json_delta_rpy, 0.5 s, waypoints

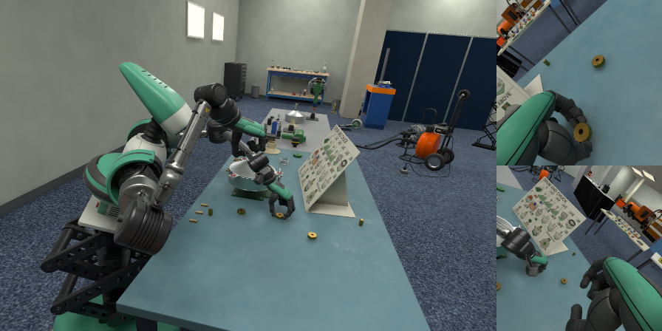R 421 -306 316, 14 13 -98, 97 19 16, 15, tips 17 26 106, 17 68 107, 7 43 74, -10 40 66, -21 39 59. L 602 -149 16, 0 0 -100, -91 40 0, 27, tips 15 -26 124, 23 -67 125, 6 -68 125, -10 -40 66, -21 -39 59. Base. Camera 218 -1064 598, 24 90 -37, 97 -22 8

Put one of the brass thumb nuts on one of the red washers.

{"right": {"position": {"x": -0.2, "y": 0.1, "z": 0.1}, "thumb": {"thumb_x": -0.1, "thumb_y": -0.5, "thumb_z": 0.2}, "index": {"index_x": 0.0, "index_y": 0.2, "index_z": 0.1}, "middle": {"middle_x": 0.0, "middle_y": 0.0, "middle_z": 0.1}, "ring": {"ring_x": -0.1, "ring_y": 0.3, "ring_z": -0.4}, "little": {"little_x": 0.3, "little_y": 0.0, "little_z": -0.1}}, "left": {"position": {"x": 0.1, "y": 0.1, "z": 0.3}, "grip": 0.09, "thumb": {"thumb_x": 0.8, "thumb_y": -10.5, "thumb_z": -1.7}, "index": {"index_x": 0.2, "index_y": 6.0, "index_z": -0.8}, "middle": {"middle_x": 0.0, "middle_y": 4.8, "middle_z": -0.6}, "ring": {"ring_x": 0.0, "ring_y": 0.0, "ring_z": -2.0}, "little": {"little_x": 0.0, "little_y": 0.0, "little_z": -2.0}}, "base": {"forward": 0.1, "left": 0.0, "turn_left": 0.0}}
